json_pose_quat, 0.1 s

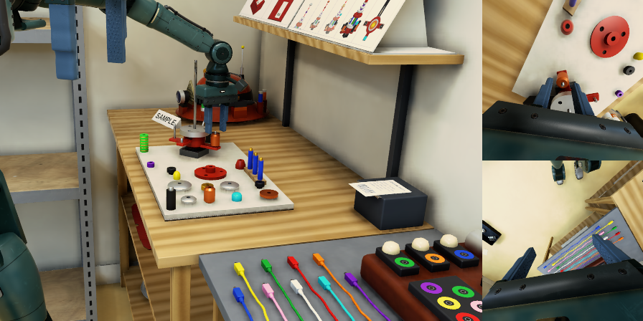R 381 -169 1176, 0 0 -100, 0 100 0, 110. L 314 696 865, 0 0 -100, -65 -76 1, 37. Base. Camera 659 -739 1273, -18 93 -32, 98 20 4
{"right": {"position": [0.381, -0.169, 1.176], "rotation": [0.000, 0.000, -1.000, 0.000], "gripper": 0.110}, "left": {"position": [0.314, 0.696, 0.865], "rotation": [0.002, 0.937, -0.348, -0.002], "gripper": 0.037}, "base": [0.000, 0.000, 0.000]}

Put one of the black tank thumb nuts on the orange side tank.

{"left": {"position": [0.311, 0.690, 0.886]}}
